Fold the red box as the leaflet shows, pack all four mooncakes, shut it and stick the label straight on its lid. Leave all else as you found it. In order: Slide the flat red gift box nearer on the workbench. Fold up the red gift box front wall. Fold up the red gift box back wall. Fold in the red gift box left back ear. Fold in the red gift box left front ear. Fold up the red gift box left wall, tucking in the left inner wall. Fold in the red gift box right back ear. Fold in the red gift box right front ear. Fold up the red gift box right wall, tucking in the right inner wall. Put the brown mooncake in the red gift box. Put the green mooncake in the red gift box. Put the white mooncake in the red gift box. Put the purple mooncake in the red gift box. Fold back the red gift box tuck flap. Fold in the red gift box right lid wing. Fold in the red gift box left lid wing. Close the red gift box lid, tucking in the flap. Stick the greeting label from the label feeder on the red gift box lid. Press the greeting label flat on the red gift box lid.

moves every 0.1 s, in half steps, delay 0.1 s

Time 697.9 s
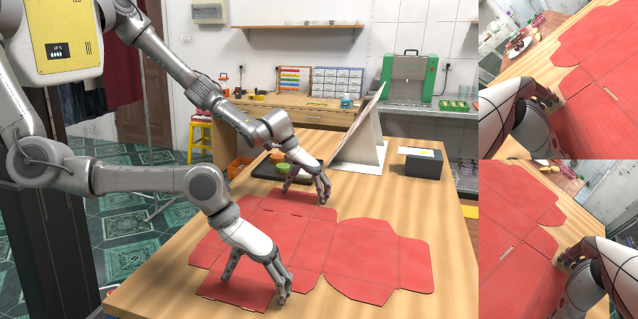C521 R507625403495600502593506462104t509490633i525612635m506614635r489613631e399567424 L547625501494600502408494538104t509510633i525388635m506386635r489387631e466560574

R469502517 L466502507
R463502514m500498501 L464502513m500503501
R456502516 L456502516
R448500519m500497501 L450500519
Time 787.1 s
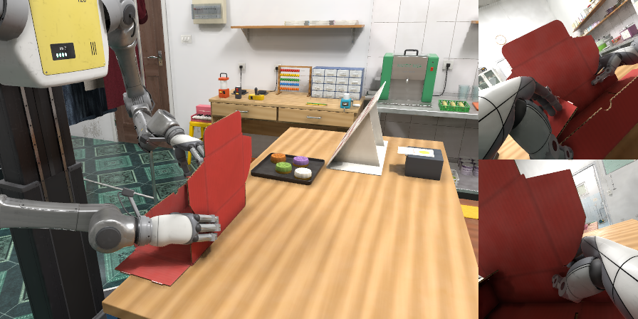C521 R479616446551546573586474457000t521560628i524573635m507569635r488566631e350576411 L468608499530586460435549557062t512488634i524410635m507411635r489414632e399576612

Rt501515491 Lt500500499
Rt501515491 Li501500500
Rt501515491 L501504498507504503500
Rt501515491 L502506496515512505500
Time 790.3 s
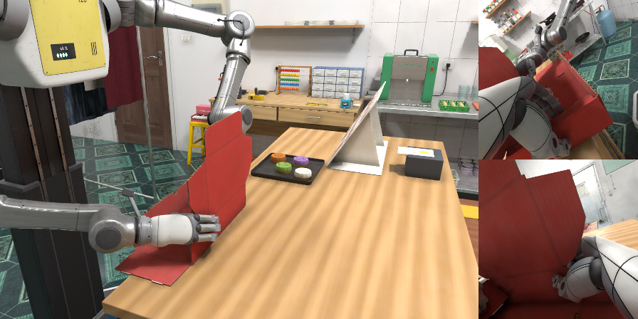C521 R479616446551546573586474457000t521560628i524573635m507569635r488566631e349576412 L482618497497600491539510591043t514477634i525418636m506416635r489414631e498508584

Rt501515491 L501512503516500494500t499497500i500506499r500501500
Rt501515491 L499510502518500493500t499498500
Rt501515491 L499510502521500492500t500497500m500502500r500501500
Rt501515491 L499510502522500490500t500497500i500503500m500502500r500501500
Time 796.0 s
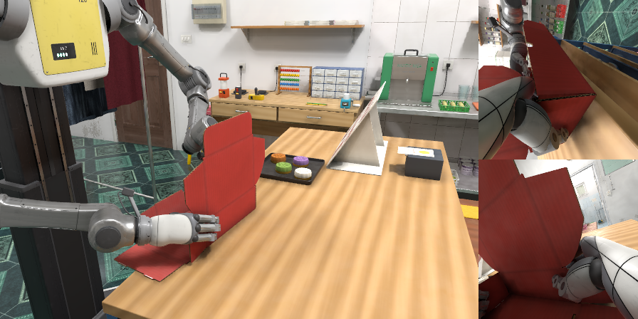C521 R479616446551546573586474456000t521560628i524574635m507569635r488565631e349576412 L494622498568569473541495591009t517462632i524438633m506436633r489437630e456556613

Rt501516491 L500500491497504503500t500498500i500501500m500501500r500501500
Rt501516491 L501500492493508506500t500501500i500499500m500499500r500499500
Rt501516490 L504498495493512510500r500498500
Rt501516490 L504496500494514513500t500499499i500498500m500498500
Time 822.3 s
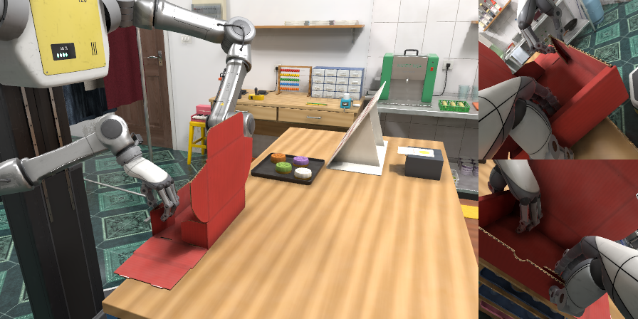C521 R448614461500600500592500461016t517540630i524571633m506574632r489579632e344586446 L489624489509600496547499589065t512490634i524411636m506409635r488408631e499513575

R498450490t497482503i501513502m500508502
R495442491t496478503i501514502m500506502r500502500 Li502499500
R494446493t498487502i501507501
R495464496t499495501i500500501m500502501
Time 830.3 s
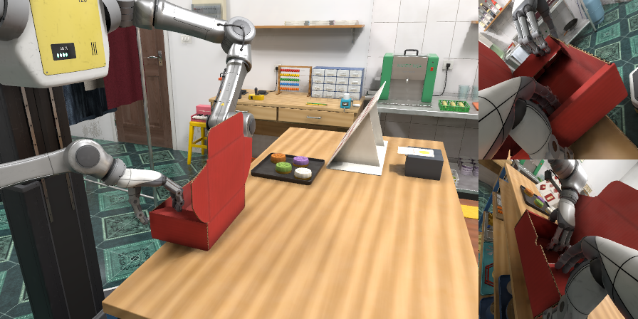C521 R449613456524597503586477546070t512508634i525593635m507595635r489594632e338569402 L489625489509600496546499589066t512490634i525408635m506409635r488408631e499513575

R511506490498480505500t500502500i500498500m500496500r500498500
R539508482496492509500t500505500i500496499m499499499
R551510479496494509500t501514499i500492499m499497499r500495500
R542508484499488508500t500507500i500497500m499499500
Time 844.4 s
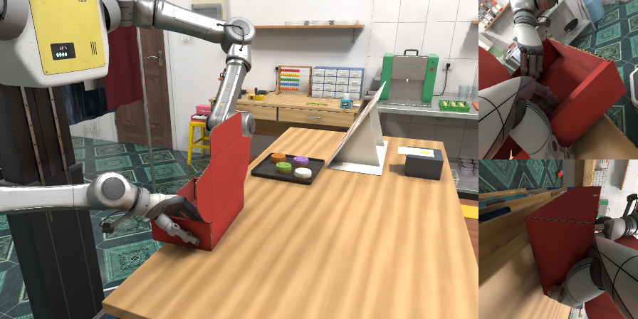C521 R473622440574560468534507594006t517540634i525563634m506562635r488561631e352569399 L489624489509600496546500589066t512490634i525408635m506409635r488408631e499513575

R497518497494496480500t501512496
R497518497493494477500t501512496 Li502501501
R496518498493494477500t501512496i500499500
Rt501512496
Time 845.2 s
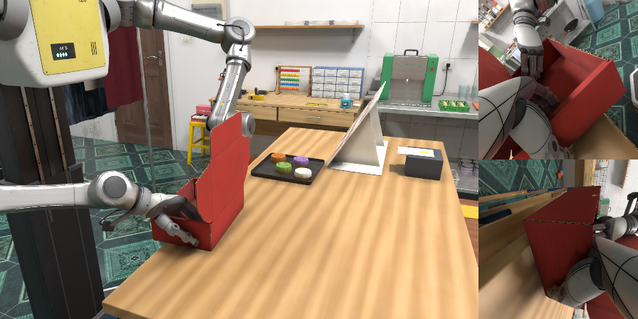C521 R473622440571564469534507594006t517540635i524563634m506562634r488560631e353568398 L489624489509600496546500589066t512490634i525408636m506409635r488408631e499513575

R504502500508498506500t501512497 Li503501500
Rt501511496
R502504501501498498500t501511496 Li502499500
Rt501511496
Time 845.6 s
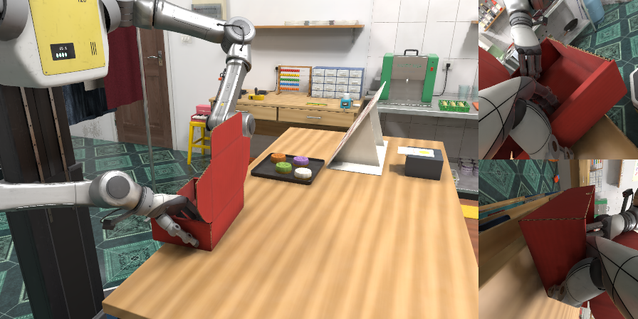C521 R473623440568568473534504594006t517541635i524563634m506563635r488561631e357564394 L489624489509600496546499589065t512490634i525409635m506409635r488408631e499513575

Rt501511497
Rt501512496i500498499m500499499 L497516507
Rt502523491i499492497m500496498r500497499 L485492500508492497500
Rt504534483i498486494m500492496r501495498 L472460494509480495500
R501502503t504535482i498485494 L469428486505472493500i500499500
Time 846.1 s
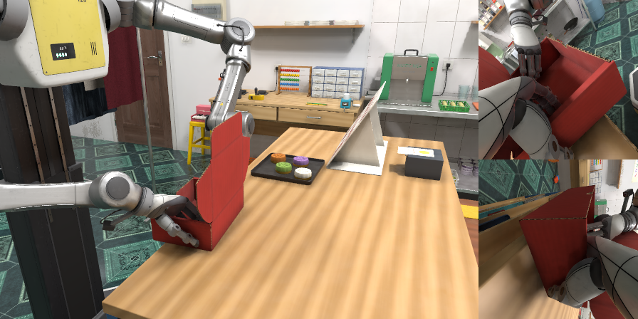C521 R473623440568568473533504594005t517541634i524563634m506563634r488562631e357564394 L488624489509600498544498590066t512490634i526409636m506409635r488408631e498516577

Rt504534483 L467416485504472495500i498500500
Rt504534483 L466416483504472495500t501496500
R499500502t504534483 L466418483502470496500t501496500i499497500m500497500r500497500
R508498501t504534483i498484493 L467434516500470496500
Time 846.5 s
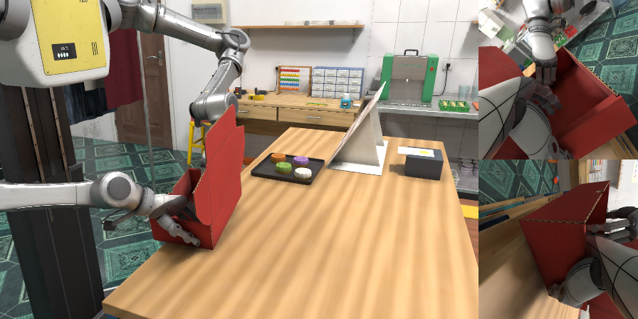C521 R474623440569568474533503594004t517542634i524563634m506562634r489559630e357564393 L482609487512599505525493597072t511496634i525408636m506409635r488408631e493522588

R523498503499504502500t504534483 L468456562498472495500t501493500m500497500
R536498507497506501500t504532484i499485494 L472472593495472496500t501494500
R544498509497506501500t503532484 L474476600493472495500t500499500
R550500507t504533483i499484493 L474476598494470493500t500502500
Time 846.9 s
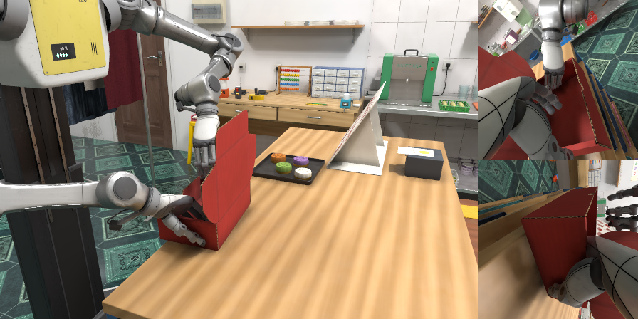C521 R478623440568568473534503594004t517543634i524563634m507562634r489561631e361565394 L476598496513599506503494600069t512491634i525405636m506405635r488405631e486526603

R551500503500504500500t504533483 L473478595496470494500e438494595
R550500500501504498500t504533483 L473478595498472495500e437482593
R548498499501504498500t504533483m499491496 L472478593496472494500t500501500e449460582
R542498503500504500500t504533483 L480484565497480497500e474456550
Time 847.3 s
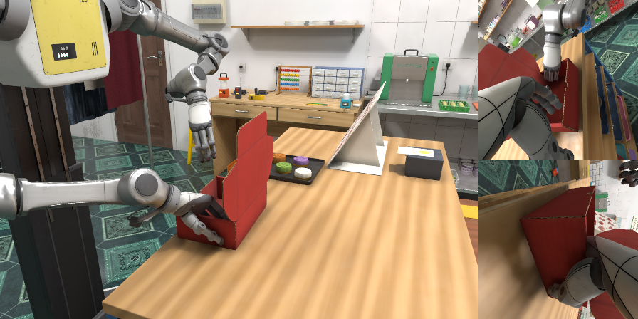C521 R489623441567568470537504593004t517543634i525563634m507562634r489562631e371566398 L471593517516599505481498598071t512492634i525405636m506405635r488405631e472525624

R533500504t503529487i497487495m500493497 L490492528e495472515
R520496500t501512496i499494498m500497499r500498499
R505494498t500499500i501500500m501500500r500501500
R498494499i501500500m500501500
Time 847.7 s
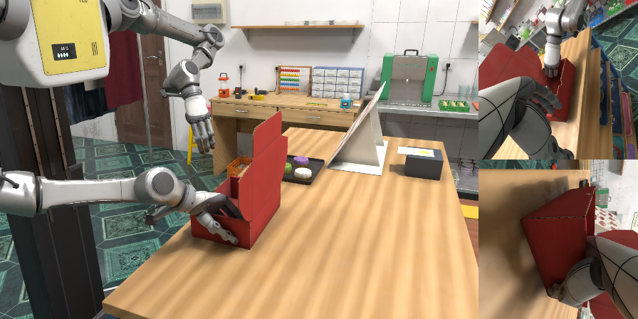C521 R497623441566568469539504592004t517542634i524563634m507563634r489562631e377566400 L469591525517598505473500596071t512492634i525405636m506405635r488405631e469519631

Ri500501500r500501500
Rt500500499i500501500m500501500r500501500
R497496501
R492484503506502507500t500497500i500504500m500504500r500504500e505490489 L498500499
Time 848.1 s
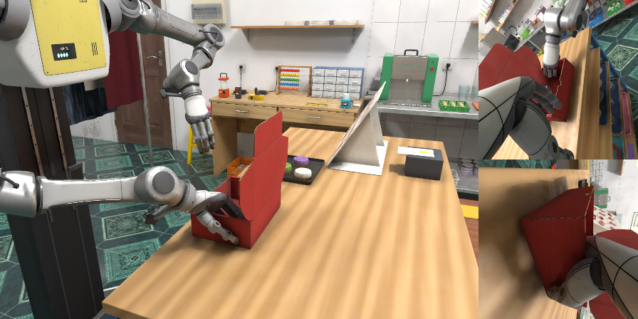C521 R497622441566568469539504592008t517540634i525564634m507564635r489563631e378566400 L469591525517598505473500596071t512492634i525405636m506405635r488405631e469519631

R482466505511500516500t498490500i500510500m500508500r500508500e513470466 L501500498
R477454507514500522500t498486500i500513501m500511501r500510500e522452451 L528496486500502500500
R474452508514500522500t499496500i499503501m500502501r500501500 L563490471500506500500
R479456508514506522500t500498500i499502500m500502500r499501500 L582486464500508500500
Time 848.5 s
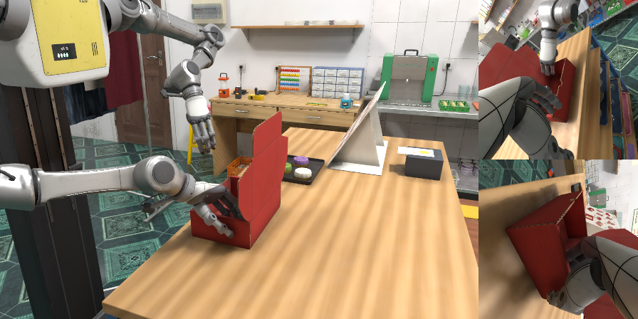C521 R494616443560576474539502592026t515531634i526574635m507572635r489571631e379561394 L472591524517598505473500596071t512492634i525405636m506405635r488405631e470518630

R484458506512510523500t500498500i499504500m500504500r499504500 L581486466500508500500
R487456505510514522500t499493500i500509500m500509500r500509500 L573486469501506498500
R486456507511516520500t498490500i500511500m500511500r500511500 L564486474499506497500
R486456507511516520500t499491500i500508500r500509500 L540490483498504499500
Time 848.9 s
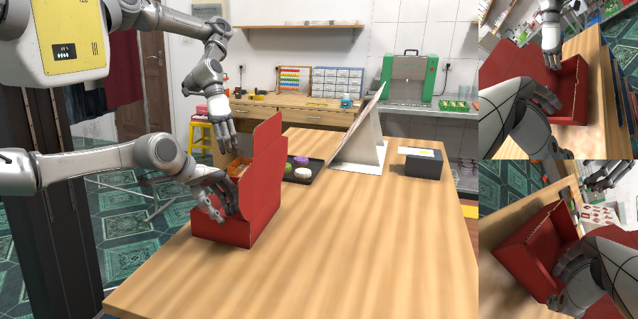C521 R490608444546586477545500590035t515527634i525579635m507577635r488576631e383554388 L489589517517598505479499598071t512492634i525405636m506405635r488405631e479511623

R487456505511516520500t500498500i500500501m499500500r500501500 L516494494
R468460488511518516500t500498500i500501500m499500500r500501500 L500498500
R445462467509522510500t499495500i500504500m500504500r500504500
R432466455508524508500t499491500i500509500m500509500r500509500
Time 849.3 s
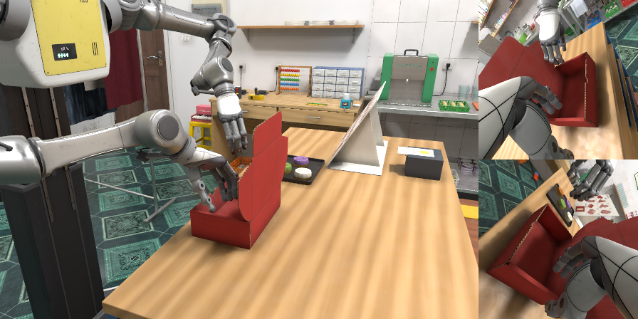C521 R486599445531593480555500583047t514520634i525585636m506583635r489582631e384551386 L495588515517598504481500598071t512492634i525405636m506405635r488405631e481509621

R429472453508526508500t498489500i500510500m500511500r500511500
R431476454509526510500i500507500r500508500
R434478456509524510500t499495500i500503500m500503500
R440480458508524508500i500499500
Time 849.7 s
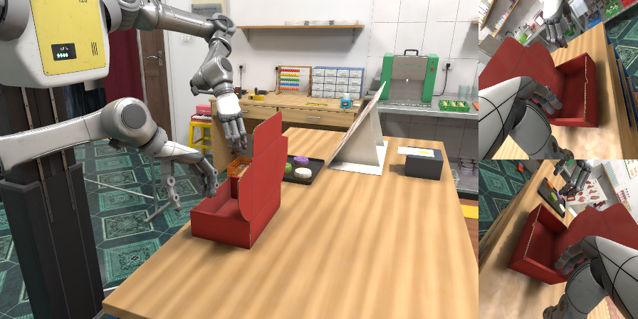C521 R471593435522596481570499572070t512509634i525596636m506594635r489594631e370549380 L494587515518598504481500598071t512492634i525405636m506405635r488405631e481509621

R443480462508524508500
R446480463507524510500
R449482467507524510500i500499500
R466488478504518506500
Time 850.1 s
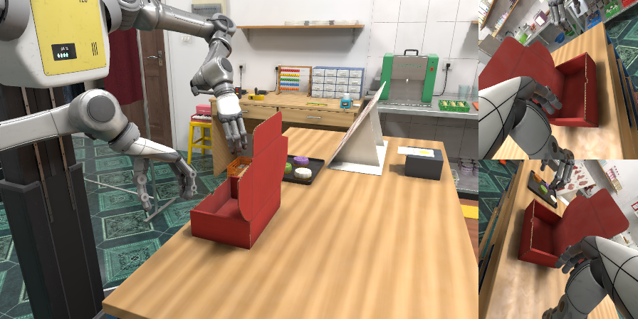C521 R459589427513598484581499558072t511507634i525595636m506594635r489595631e357545376 L494588515518598504480500598071t512492634i525405636m506405635r488405631e481509621

R484494491
R496498498
hold
hold
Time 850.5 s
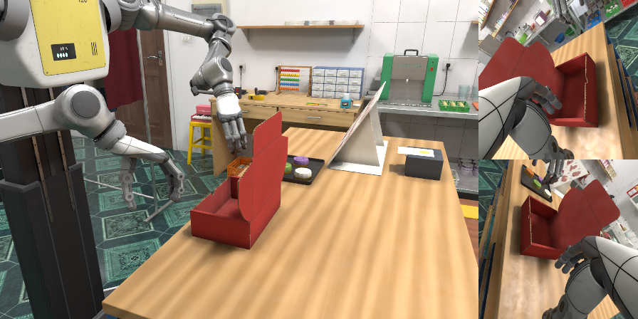C521 R454587424509598485586500552071t511507634i525595636m506594635r489595631e352543375 L494588515518598504480500598071t512492634i525405636m506405635r488405631e481509621

hold
hold
R497498503 L496498500
L496498500
R497498501
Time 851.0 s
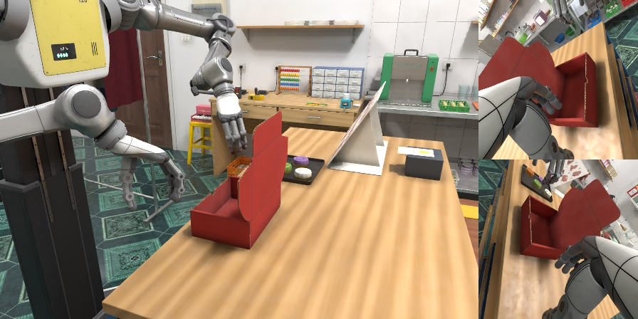C521 R454587424509598485586500552071t511507634i525595636m506594635r489595631e352543375 L494588515518598504480500598071t512492634i525405636m506405635r488405631e481509621

hold
hold
L522508540
L545518581
L554522600e467450549
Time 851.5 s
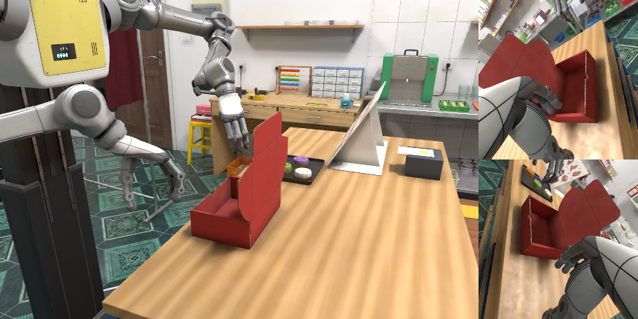C521 R454587424509598485586500552071t511507634i525595636m506594635r489595631e352543375 L497589520518598504480499598071t512492634i525405636m506405635r488405631e480508623

L555520598
L554518591
L551518588
L548516585
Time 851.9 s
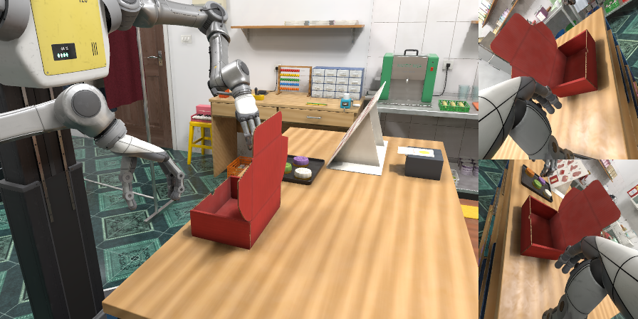C521 R454587424509598485586500552071t511507634i525595636m506594635r489595631e352543375 L509593540518598503481500598071t512492634i525405636m506405635r488405631e473498632

L549516583
L548514580
L544514578
L543514576
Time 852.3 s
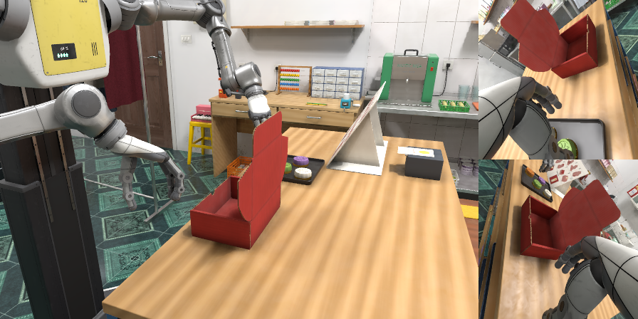C521 R454587424509598485586500552071t511507634i525595636m506594635r489595631e352543375 L520597557518598503481500598071t512492634i525405636m506405635r488405631e470491635

L542516573
L539516570
L536518566
L534524561
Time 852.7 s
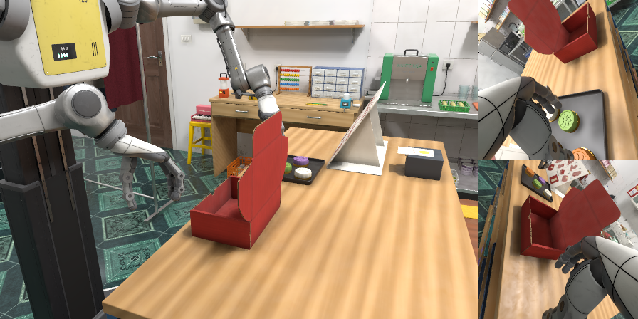C521 R454587424509598485586500552071t511507634i525595636m506594635r489595631e352543375 L529601573518598503481500598071t512492634i525405636m506405635r488405631e472486633

L529528552
L517518531
hold
hold
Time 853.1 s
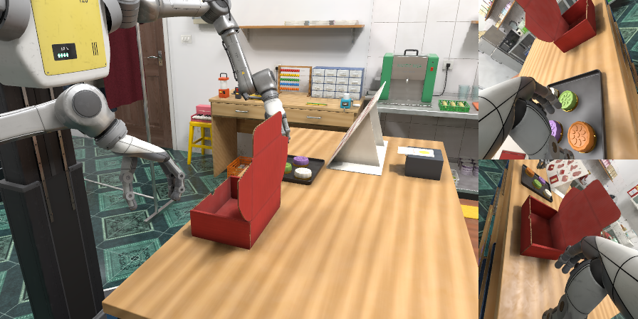C521 R454587424509598485586500552071t511507634i525595636m506594635r489595631e352543375 L534606582517598503481500598071t512492634i525405636m506405635r488405631e475487630

hold
hold
hold
L499498497
hold
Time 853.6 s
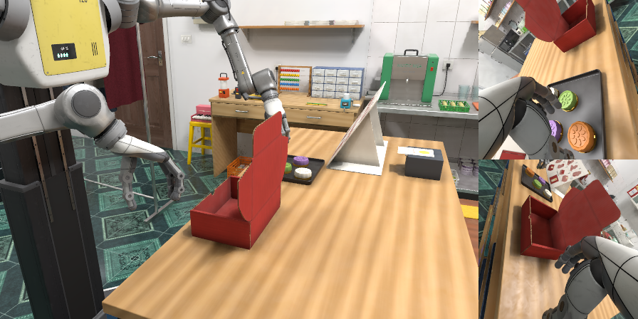C521 R454587424509598485586500552071t511507634i525595636m506594635r489595631e352543375 L534605582518598504480500598071t512492634i525405636m506405635r488405631e475487630

hold
hold
L499528502
L502556505
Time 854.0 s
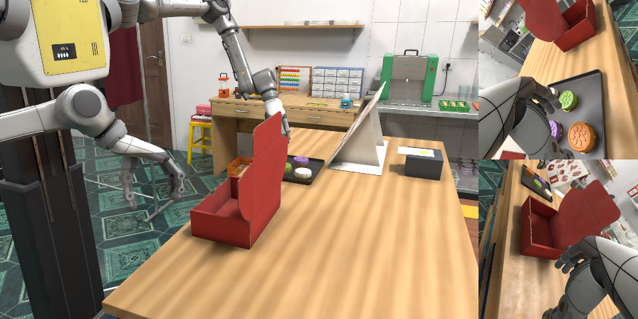C521 R454587424509598485586500552071t511507634i525595636m506594635r489595631e352543375 L535606582518598504480500598071t512492634i525405636m506405635r488405631e475487630

L501564503
L500556500
L498542499
L496528500
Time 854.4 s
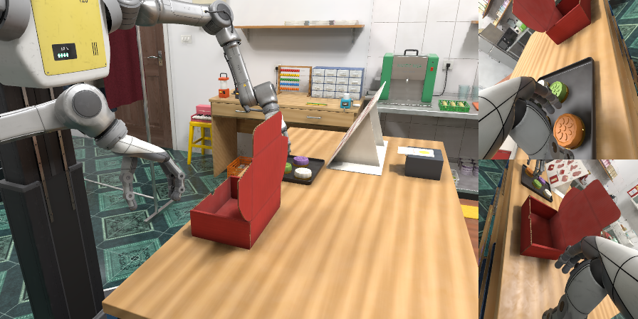C521 R454587424509598485586500552071t511507634i525595636m506594635r489595631e352543375 L535619582517598504481500598071t512492634i525405636m506405635r488405631e477497628

L496514500
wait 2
Lt500498500i500501500m500502500r500502500
Lt501494500i500504500m500505500r500506500
Lt501491500i500508500m500508500r500509500
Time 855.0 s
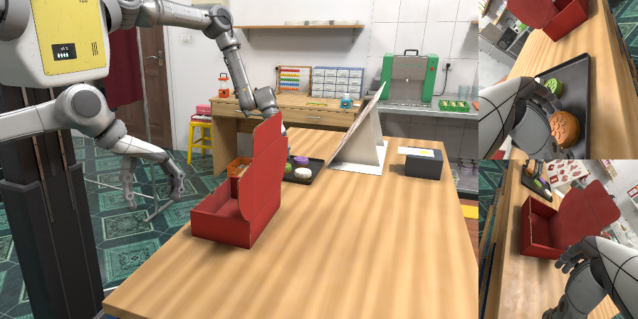C521 R454587424509598485586500552071t511507634i525595636m506594635r489595631e352543375 L535622582518598504480500598071t512492634i525405636m506405635r488405631e478501627

Lt502490500i500510500m500510500r500510500
Lt501496500i500505500m500505500r500505500
Lt500502500i500504500m500500499r500504500
Lt500498500i500502500m500501500r500503500
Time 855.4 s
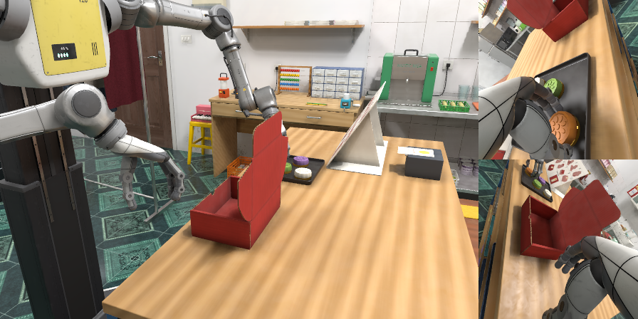C521 R454587424509598485586500552071t511507634i525595636m506594635r489595631e352543375 L535622582518598504480500598055t513484634i525414636m506414636r488416631e477501627

Lt500492499i500504499m500503499
Lt501485498i499506499m500505499
Lt501485498i499507499
Lt501485498i499509499m500506499r500502500
Lt501486498
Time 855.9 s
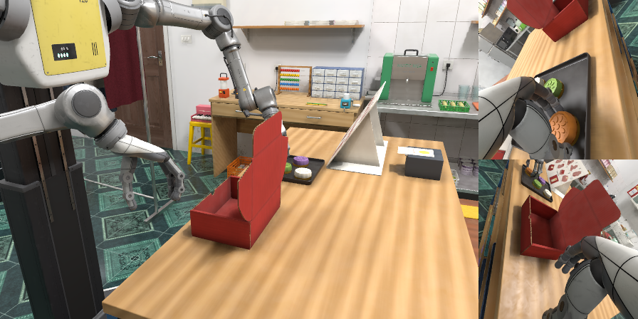C521 R454587424509598485586500552071t511507634i525595636m506594635r489595631e352543375 L535622582518598504480500598051t513482634i525416635m506414635r488420631e478501627

Lt500487498m500507499r500502500
Lt500487498m500506499
L497494501t500487498
L498484499t500487498
L496470498t500487498
L496452498t500487498
L496434494t500487498
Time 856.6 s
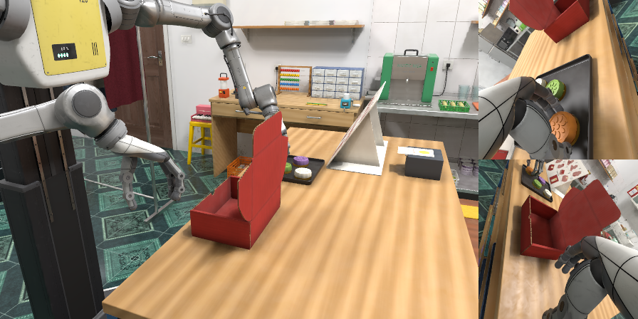C521 R454587424509598485586500552071t511507634i525595636m506594635r489595631e352543375 L535619582518598504481500598050t513482634i525417635m506415635r488421631e477499628

L487428466500506500500t500487498
L479432434500510500500t500487498
L472448409500512500500t500487498
L469464397500514500500t500487498
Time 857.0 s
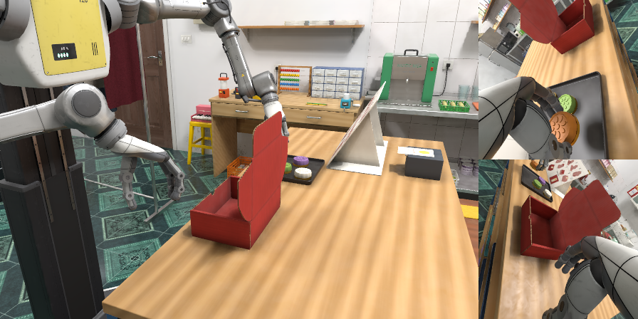C521 R454587424509598485586500552071t511507634i525595636m506594635r489595631e352543375 L533606576518598503484499599050t513482634i525417635m506415635r488421631e476488629

L468478394499514502500t500487498
L470484395499512502500t500487498
L468486399500512500500t500487498
L468488399500514500500t500487498
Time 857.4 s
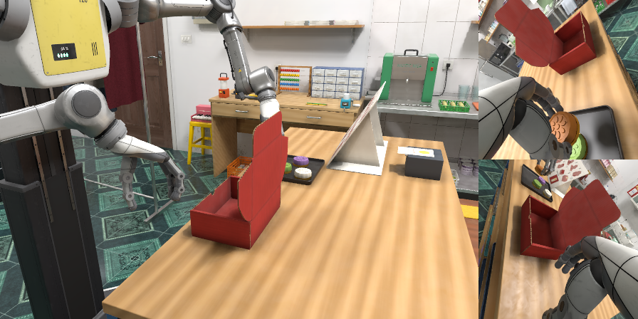C521 R454587424509598485586500552071t511507634i525595636m506594635r489595631e352543375 L527600554518598502493499600050t513482634i525417635m506415635r488421631e481487624

L469490401497514501500t500487498
L471492402497512501500t500487498
L470494404500512500500t499487498
L471494406501514498500t499487498
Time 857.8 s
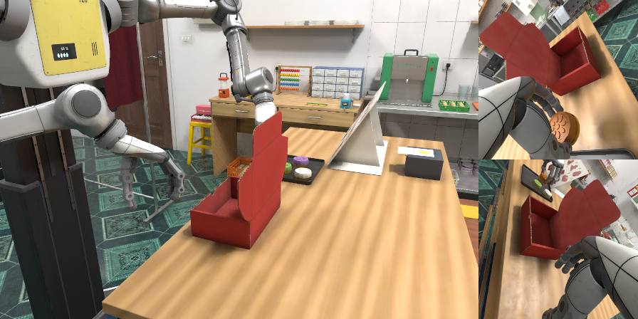C521 R454587424509598485586500552071t511507634i525595636m506594635r489595631e352543375 L521599532518598500503500600050t513482634i525417635m506415635r488421631e487489615

L472496409500514500500t499487498
L472496409498512499500t499487498
L473496412498512499500t499487498
L472496414500512500500t499487498
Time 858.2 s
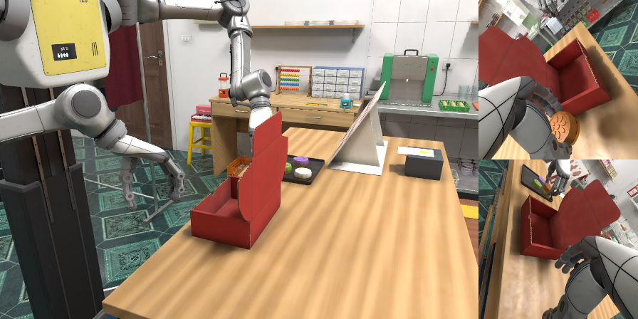C521 R454587424509598485586500552071t511507634i525595636m506594635r489595631e352543375 L516598513518598499512499599050t513482634i525417635m506415635r488421631e494492603

L474496416500512500500t499487498
L475498417500514500500t499487498
L476498420498514499500t499487498
L476498422498512499500t499487498
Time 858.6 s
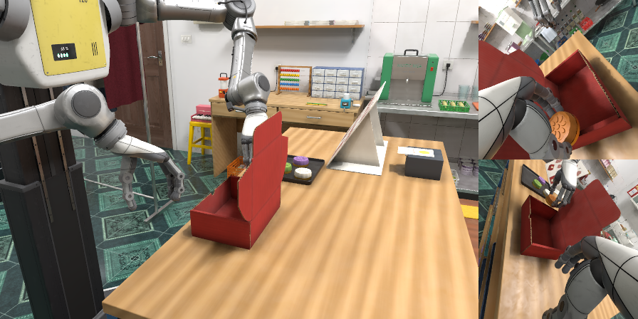C521 R454587424509598485586500552071t511507634i525595636m506594635r489595631e352543375 L511598494517598497521499598050t513482634i525417635m506415635r488421631e500493587

L475498423500512500500t499487498
L477498424500512500500t499487498
L478498427500512500500t499487498
L477498429498514499500t499487498
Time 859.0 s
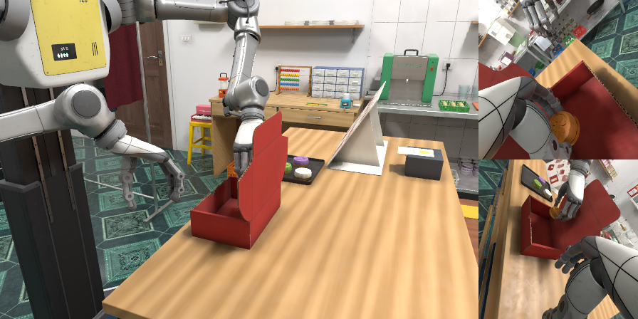C521 R454587424509598485586500552071t511507634i525595636m506594635r489595631e352543375 L506599477517598496530499595050t513482634i525417635m506415635r488421631e502493571

L479498429498514499500t499487498
L480500437500512500500t499487498
L486498461t499487498
L494496489t499487498
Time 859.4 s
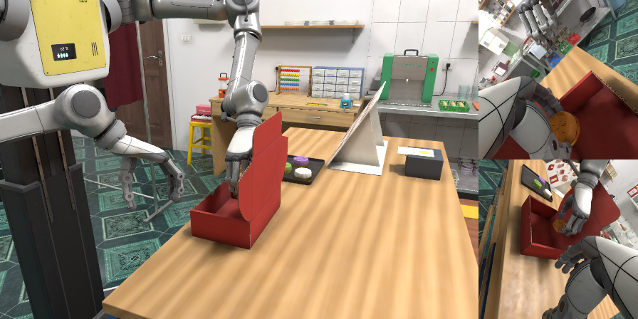C521 R454587424509598485586500552071t511507634i525595636m506594635r489595631e352543375 L502599462516598494540499592050t513482634i525417635m506415635r488421631e502491553

Lt499487498
Lt498487498
Lt498487498
Lt498487498
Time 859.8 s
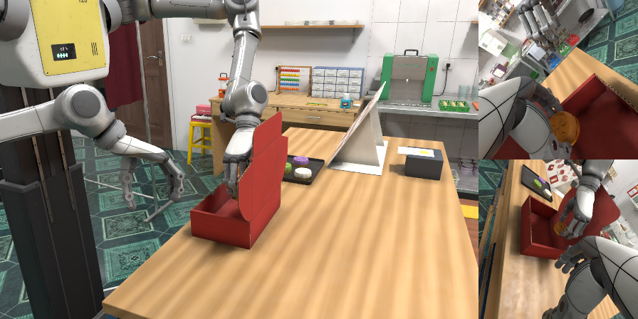C521 R454587424509598485586500552071t511507634i525595636m506594635r489595631e352543375 L501599460516598494540499592050t513482634i525417635m506415635r488421631e502491551

L499500502t498487498i500507499
L498500504t498487498
Lt498487498
Lt498487498
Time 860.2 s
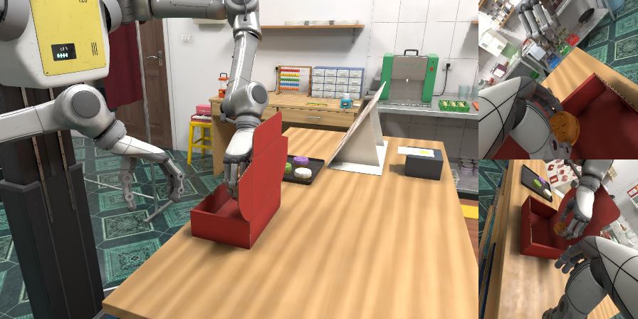C521 R454587424509598485586500552071t511507634i525595636m506594635r489595631e352543375 L501599460516598494540499592050t513482634i525417635m506415635r488421631e502491552

Lt498487498
Lt498487498
L501516503t498487498
L506548501t498487498
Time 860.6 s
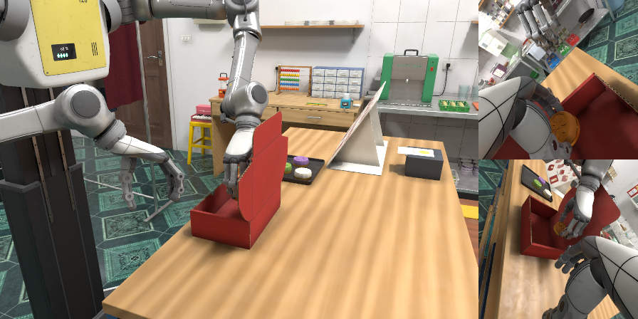C521 R454587424509598485586500552071t511507634i525595636m506594635r489595631e352543375 L501599460516598494540499592050t513482634i525417635m506415635r488421631e502491552

L507572499t498487498
L504578502t498487498
L501570503t498487498
L498556504t498487498
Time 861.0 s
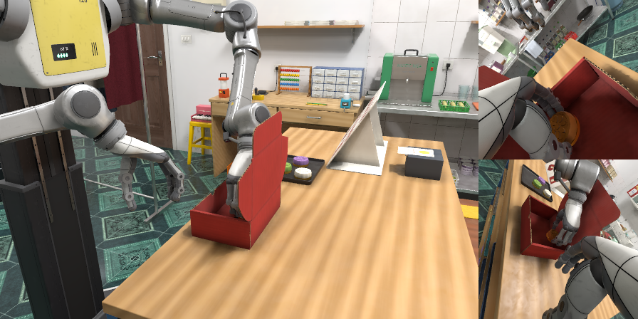C521 R454587424509598485586500552071t511507634i525595636m506594635r489595631e352543375 L503614460516599494540499592050t513482634i525417635m506415635r488421631e501502549

L497540503t498487498
L498526504t498487498
L498516504t499493500i500504500m500503500
Lt500499500i500500501m500500501
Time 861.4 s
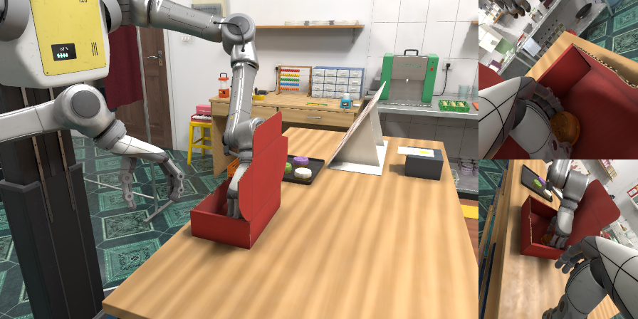C521 R454587424509598485586500552071t511507634i525595636m506594635r489595631e352543375 L503623460516598494540499592050t513482634i525417635m506415635r488421631e499511548

L498504504t500501500i500499500m500499500r500499500
Lm500499500
Li500499499m500499499r500498500
Lt500501500i500499500m500499500r500498500
